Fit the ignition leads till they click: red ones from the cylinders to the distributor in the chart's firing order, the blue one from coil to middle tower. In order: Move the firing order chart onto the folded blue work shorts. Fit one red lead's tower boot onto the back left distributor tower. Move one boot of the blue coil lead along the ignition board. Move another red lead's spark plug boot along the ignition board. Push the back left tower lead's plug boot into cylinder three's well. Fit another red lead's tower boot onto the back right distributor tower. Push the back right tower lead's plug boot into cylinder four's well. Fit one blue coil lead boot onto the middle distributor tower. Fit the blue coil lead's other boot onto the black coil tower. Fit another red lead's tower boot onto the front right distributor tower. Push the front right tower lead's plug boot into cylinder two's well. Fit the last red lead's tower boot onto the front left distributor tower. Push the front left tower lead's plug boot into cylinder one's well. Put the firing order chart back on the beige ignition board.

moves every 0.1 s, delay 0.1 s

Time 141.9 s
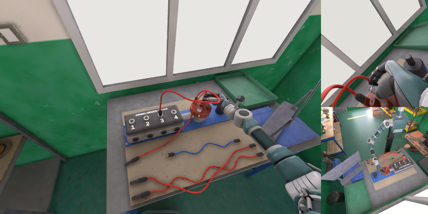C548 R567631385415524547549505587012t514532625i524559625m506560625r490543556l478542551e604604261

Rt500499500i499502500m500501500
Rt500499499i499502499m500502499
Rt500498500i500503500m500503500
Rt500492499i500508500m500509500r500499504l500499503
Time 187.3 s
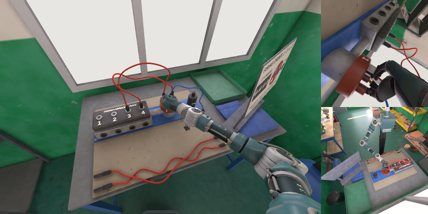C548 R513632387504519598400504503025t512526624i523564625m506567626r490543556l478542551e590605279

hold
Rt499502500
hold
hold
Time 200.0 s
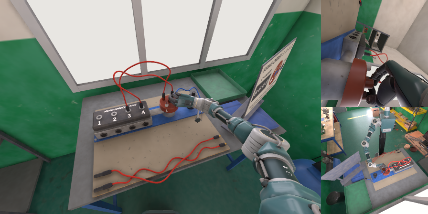C548 R515631388439518577423468446028t510506624i522551625m506548624r491541560l479540554e583597293

R498503499507500489500
R498503499507500489500t500501501
R498503499507500489500t501504501
R498503499507501489500t502506502
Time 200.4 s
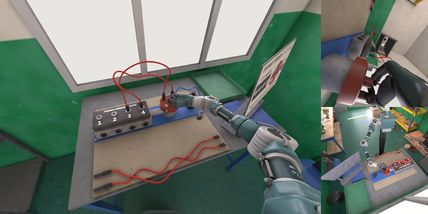C548 R514631387441519578420482443029t511505624i522550625m506548624r491541560l479540554e585595293

R497503499507500490500
R498503499507500491500t501503501
R498503500506500492500
R498503500504500493500
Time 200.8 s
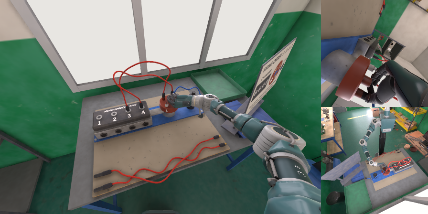C548 R514631387443519580418499442028t513506626i522550625m506548624r491541560l479540554e588592292

R498503500503500495500
hold
hold
hold
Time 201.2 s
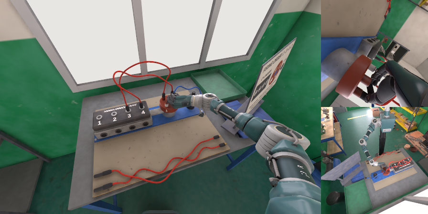C548 R514631387444518581419507442028t513505626i522550624m506548624r491541560l479540554e589591292

R499501500
R499500500
hold
R499500500
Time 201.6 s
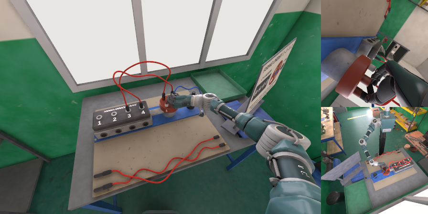C548 R514631387444519581419507442028t513505626i522550625m506548624r491541560l479540554e589591292

hold
hold
Rt499495498i501506501m499506500
Rt501503499i500506501
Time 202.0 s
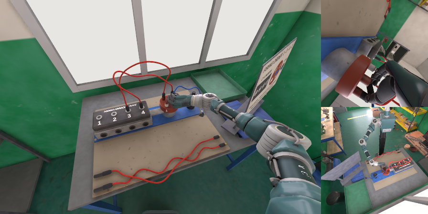C548 R514631387444519581419507442028t513506626i523550625m506548624r491541560l479540554e589591292

Ri499506501m499506500
Ri499506500m499507500
R498500499500500499500t500502499i499506500m499508501
Ri501506500m499508501
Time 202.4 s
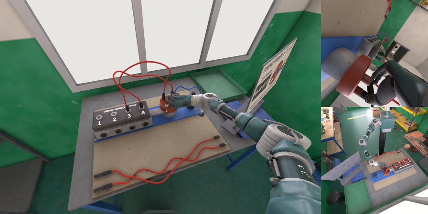C548 R514631387445519581418507443035t514506625i522556625m505556624r491541560l479540554e589591291

Ri503507502m499507502
Rt500503499i503504501m500505501
Ri503504501
Ri503505502m500501500
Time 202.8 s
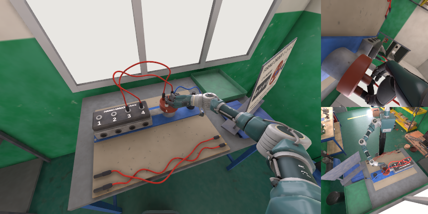C548 R514631387445519581418507443043t514506624i524563626m504565625r491541560l479540554e589590291

Rt500502500i503504502
Rt500503500i503504501
Rt500504499i501502500
Rt501514501i500503499
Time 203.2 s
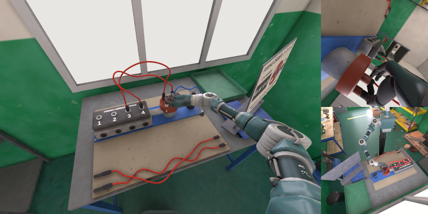C548 R514631387445519581418507443044t514507623i526565628m504566625r491541560l479540554e589590292

Rt501519501i499504499
Rt501516501i498504500
hold
Rt500507499m500498499
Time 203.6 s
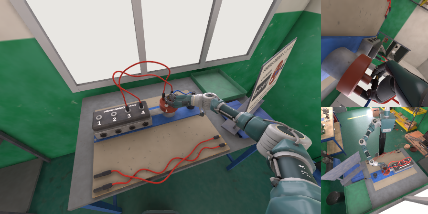C548 R514631387445519581418507443028t516523625i523565626m504567626r491541560l479540554e589590292

Rt500509499i502501501m501497499
Ri503498501m501495498
Ri503496500m501493498
R500500499i502494499m500494498
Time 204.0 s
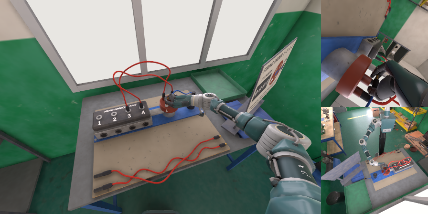C548 R514631387444519581419507442020t517530624i525566627m505565625r491541560l479540554e589590292

Ri501494498m500499500
Ri500498499m499503501
Ri499503500m499504502
Ri498508501m500503501
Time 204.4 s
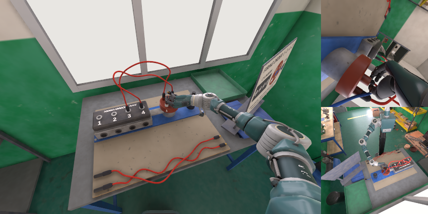C548 R514631387444519581419507442013t517533624i525559625m504563624r491541560l479540554e589590292

R500500498t498494501i499508500m502503501r499499502l500499502
R502498494t498491501i500511499m502505500
R503497490i500511499r500500502
R505496489i500510500r500500502l500500502
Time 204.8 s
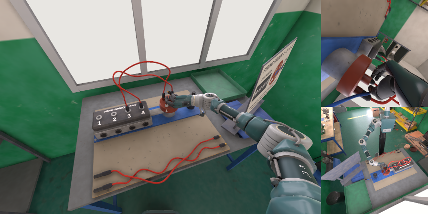C548 R515631385445520581418507443026t515527624i523568625m506568625r490540561l479539556e591590290

R505495490t500498500i500505500r500500502
R504494490501501500500i500498501r500500502l500500502
R503494490501504500500i500496501r500500502l500500502
R502494490500509500500i500496500r500500502
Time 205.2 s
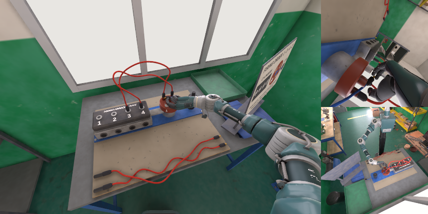C548 R517629382446519582418508444032t515524624i523573625m506570625r490541564l479539558e596589286

R501493489500514500500r500500502
R500491488500517500500
R499489487500519500500
R499489488501520500500
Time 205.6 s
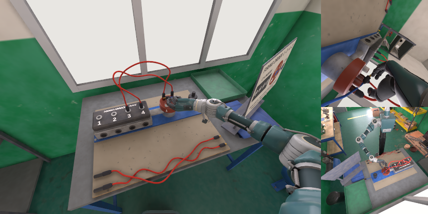C548 R518627378461519590409508459031t515524624i523570625m506570625r490540566l478539559e601589280

R500489489500519501500
R500490491497516504500
R501491494494514507500
R500493496491511510500
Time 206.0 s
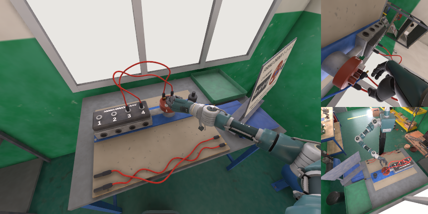C548 R519623375486521597401505484031t515524624i523570625m506570625r490541566l478539559e605589275

R500494497489509512500
R500494498489508514500
R500494498489507514500
R500494498488507514500
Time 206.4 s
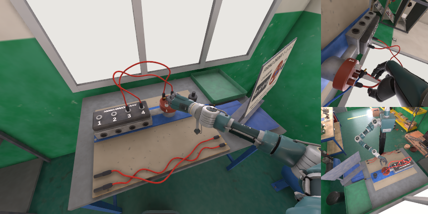C548 R521621373495534594401487499031t515524624i523570625m506570625r490541566l478539559e605590273

R500494498488508513500
R500494498489508513500
R500494498489508514500
R501494499488508514500
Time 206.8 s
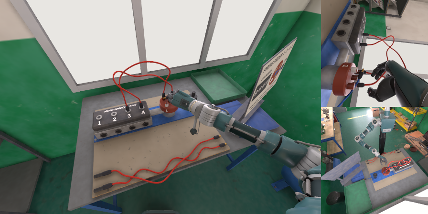C548 R521619373497548587406469514031t515524624i523570625m506570625r490541566l478539559e606591273

R501494499488508514500
R501493499489508514500
R501494499489507514500
R502494499488507513500
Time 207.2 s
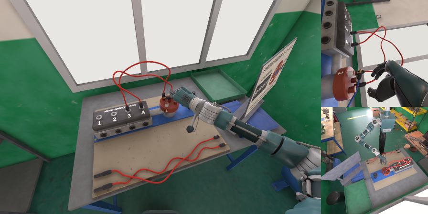C548 R522617372495562578417454531031t515524624i523570625m506570625r490541566l478539559e605592272

R502494500488508513500
R502494499488508513500
R501495499489508514500
R502494499489508514500
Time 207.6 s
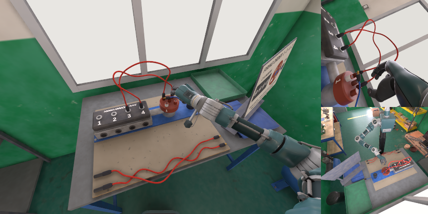C548 R523616372490573567431446549031t515524624i523570625m506570625r490541566l478539559e605591272

R501495499488508514500
R502494499488508513500
R502495499488507513500
R502495499489507514500
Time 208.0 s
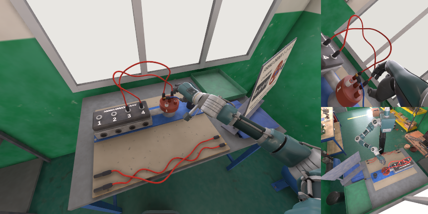C548 R524614372481581555450443565031t515524624i523570625m506570625r490541566l478539559e605592272

R502495499489508513500
R501496499490507512500
R501496499491506510500
R501498499494504507500
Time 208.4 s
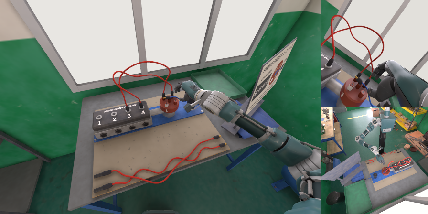C548 R524612371470584545468447578031t515524624i523570625m506570625r490541566l478539559e605593272

R500498499497502504500
hold
hold
hold
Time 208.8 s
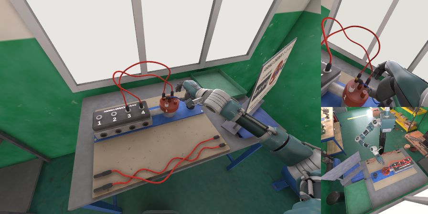C548 R525612371466585541475450583031t515524624i523570625m506570625r490541566l478539559e605593272

R497503502501499502500t500502500i500497500m500497500
R494508505501497505500t500504499i500499500m500498499
R491513509502495509500t501510498i500497500m500496499r500500498l501500499
R488516512503494512500t500501500i500501500m501500500r500499500l501500500
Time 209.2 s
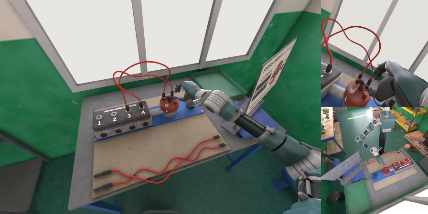C548 R523614373460582541475448582026t515527624i523569625m506568625r490541566l478539559e604594272

R486520513504493514500t500504500i500498500m500498500r500500499
R486520514504493515500t499496501i500499500m500501501r500500501l500500501
R487519514504494515500
R490517513503495513500
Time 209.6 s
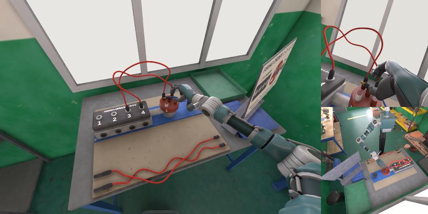C548 R517622379441570540479439576023t515529624i523567625m506567625r490540566l479539559e601595276

R492512509503496509500t500498500
R495507505502497506500
hold
R498500499
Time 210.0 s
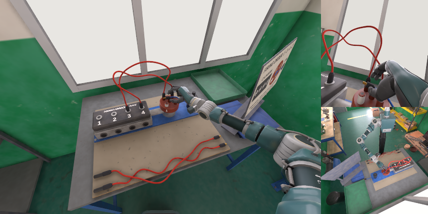C548 R515626383430561539483434573026t515526624i523567625m506567625r490540566l479539560e598590283

hold
hold
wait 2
R498500498
hold
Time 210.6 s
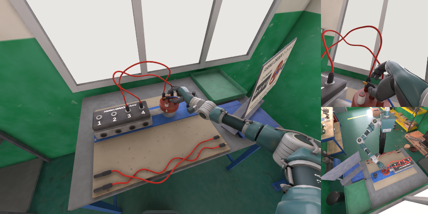C548 R514626383430561539483434573026t515526624i523567625m506567625r490540566l479539560e598590284

hold
hold
R495504502
R493508505
R492509506500499500500
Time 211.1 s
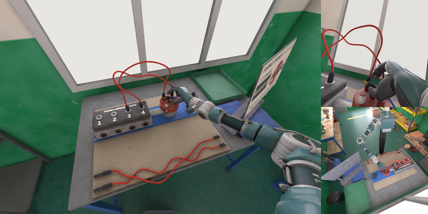C548 R513628384430561538483434573026t515526624i523567625m506567625r490540566l479539560e597591284

R493507505
R494506503
R494506502
R496504501
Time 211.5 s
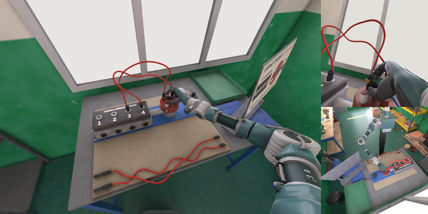C548 R511631386430561538482434573026t515526624i523567625m506567625r490540566l479539560e593591287

hold
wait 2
Rm500499500
Rt501504501i501496501m500495500
Rt501504500
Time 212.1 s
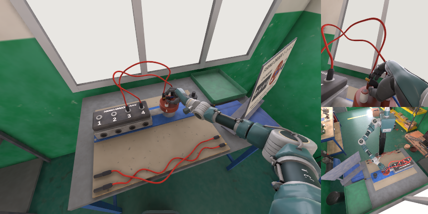C548 R510632387430561538482434573025t514527624i523567625m506567625r490540566l479539560e592592288

Rt500505500i500495500m500495500
Rt500505500i500493500m500495500
Rt500502500i500493500m500495500
Rt501506498i499496498m500497498
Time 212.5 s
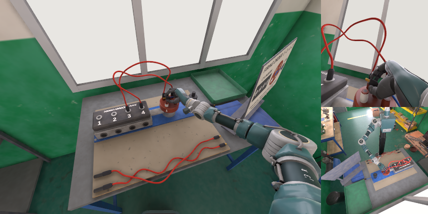C548 R510632387430561538482434573016t515531625i524561626m506561626r490540566l479539560e592592288

Rt502517494i498493496m500493496r500500497l500500498
Rt503527490i497489495m499489494l501500497
R499499499t503527489i498487495r500500497
Ri498486495m499488495r500500497l501501497
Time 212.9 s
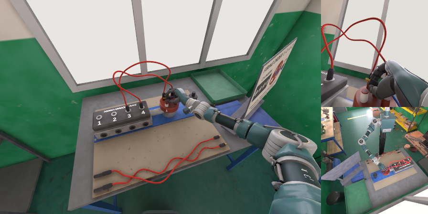C548 R510632387430561538482434573013t515532624i524561625m506560625r490540563l479539557e592592288

R499498499r500500497
Rt503525490r500500497l500500498
R499498499m500488494r500500497l500500498
hold
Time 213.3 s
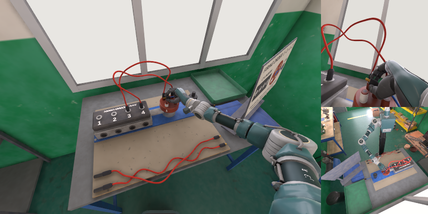C548 R510632387430561538482434573013t515533624i524561625m506560625r490540560l479540555e592592288

Rr500501497l500501498
R499498498
R500493495
R502486490r499501499l500501499
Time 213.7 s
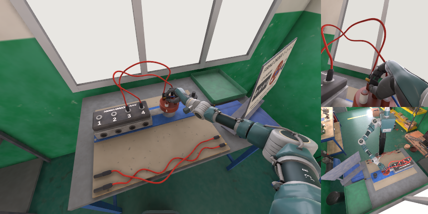C548 R511631386430561538482434573013t515533624i524560625m506560625r490541557l479540552e593592288

R504480487
R506477486501501499500
R510472487501503497500r500502499
R514468488501505495500
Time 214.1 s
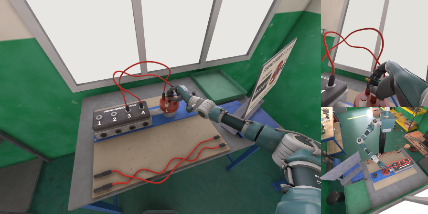C548 R513623382431561539483434573013t515533624i524560625m506560625r490542556l478541551e598591283

R518463488502506493500
R520463488502507493500
R521462488502507493500e507512479
R521462489502507493500e508504484
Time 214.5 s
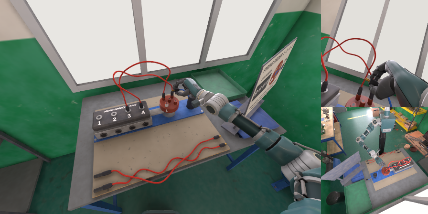C548 R522608378441566546483434573013t515533624i524560625m506560625r490543556l478541551e603596273

R520462489503507492500e510495488
R519462489502507492500
R517461487502507493500
R514460486502507493500
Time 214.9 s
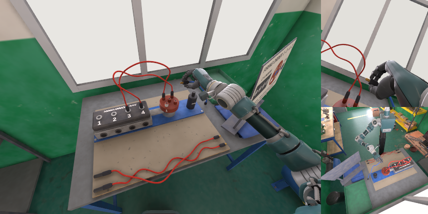C548 R531593374454571553483434573013t515533624i524560625m506560625r490543556l478541551e606596267

R510462484502507492500
R505463484502507492500
R502464484502507493500
R499466484502506494500
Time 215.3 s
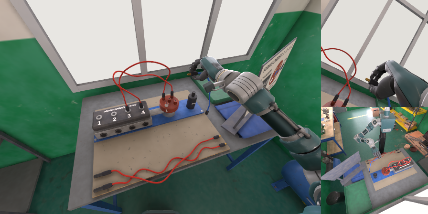C548 R536575367469573560484433573013t515533624i524560625m506560625r490543556l478541551e609589267

R496468483502506494500
R493469482502506493500
R491469482501506494500
R489469482501506494500
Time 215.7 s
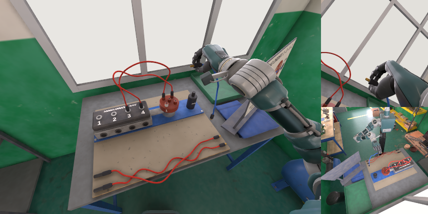C548 R535564361479574564484433572013t516533624i524560625m506560625r490543556l478541551e609586271

R488470482501505494500
R488470481501505494500e492482522
R490474483501505495500
R492479486501504495500
